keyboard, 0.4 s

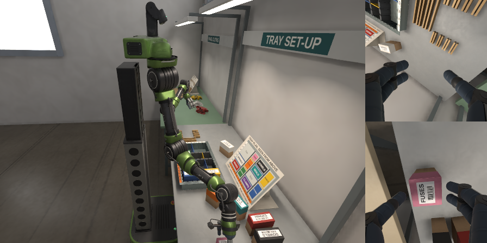R 203 824 466, -1 100 0, -8 0 100, 67, tips 0 -43 145, 12 42 147, -12 42 146. L 98 656 1623, 39 84 -38, -29 50 82, 59, tips 0 39 145, 12 -38 147, -12 -38 146. Base. Camera 1791, 1 45 89, 100 -2 0

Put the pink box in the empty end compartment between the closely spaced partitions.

R> d1 f11 x16 thumb 0 7 0 index 0 -6 0 middle 0 -6 0
